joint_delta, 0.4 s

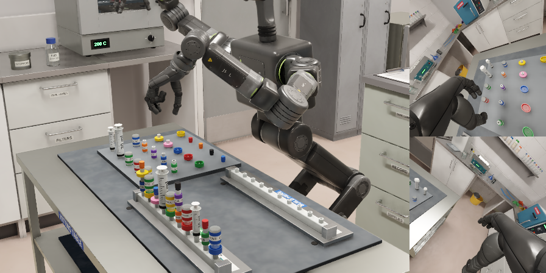R joints 147 65 -77 89 -84 115 -154, 371 -396 1271, 0 0 -100, 100 0 0, 96, tips 15 -12 123, 21 106 124, 4 106 125, -13 107 122, -28 104 102. L joints 91 44 -48 85 89 -91 -13, 555 222 1059, 0 0 -100, -62 78 0, 40, tips 15 -19 124, 24 -74 125, 6 -74 125, -10 -40 66, -22 -39 60. Torso joints 214. Base. Camera 1241 1654 1534, -46 -82 -33, -87 50 -2

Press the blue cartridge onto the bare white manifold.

R500500500501499501500500 L412476502479544523309501t500501500i500500500m500500500r500500500l500500500 B500500500
